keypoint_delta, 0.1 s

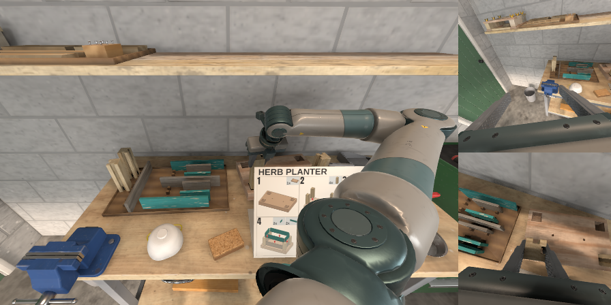R 113 437 549, -9 90 43, 98 0 19, 44. L -427 95 -150, -35 55 76, 92 2 40, 128. Base. Head -49 35. Camera 1492, 0 57 82, 100 0 0

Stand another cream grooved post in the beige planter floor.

R501511500509500502489500498 L500500500500500500500500500 B500500500 E501500
